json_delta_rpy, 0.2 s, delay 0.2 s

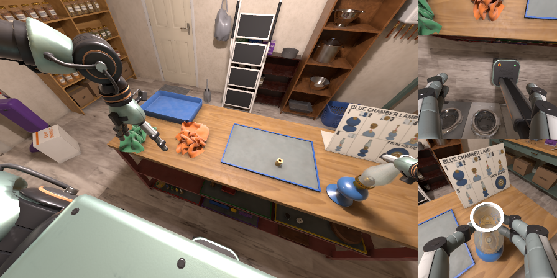R 581 -523 306, 67 -40 -63, -51 -86 0, 33, tips 0 -25 145, 12 24 146, -12 26 147. L 323 311 405, 0 0 -100, 0 -100 0, 126, tips 0 75 145, 12 -74 147, -12 -74 147. Base. Camera 127 24 738, 61 22 -76, 33 -94 0

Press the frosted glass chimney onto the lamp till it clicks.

{"right": {"position": {"x": -0.9, "y": -0.4, "z": -0.9}, "grip": 0.22, "thumb": {"thumb_x": 0.0, "thumb_y": -25.0, "thumb_z": 9.0}, "index": {"index_x": 0.0, "index_y": 20.1, "index_z": 6.0}, "middle": {"middle_x": 0.0, "middle_y": 21.1, "middle_z": 6.0}}, "left": {"position": {"x": -0.4, "y": 0.1, "z": 0.1}}}
